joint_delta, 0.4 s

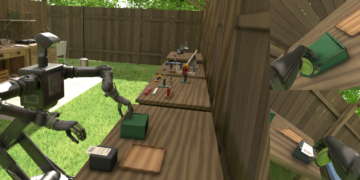R joints 77 100 -101 126 -20 -26 106, 457 -412 924, 62 0 -79, 79 1 62, 31, tips 15 24 124, 21 69 125, 4 69 125, -12 70 122, -28 72 109. L joints 92 23 -99 96 46 -75 86, 574 45 904, 13 1 -99, -99 -7 -13, 28, tips 15 -26 124, 21 -67 126, 4 -71 126, -12 -67 121, -27 -70 110. Torso joints 358. Base. Camera 962 -1571 1514, -19 95 -25, 98 21 5

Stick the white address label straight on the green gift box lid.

R522414300419046288884499t500500500i500500500m500500500r500500500 L539548510474570571368493t501499500i500503500m500504499r500502500l500502500 T499 B500500500
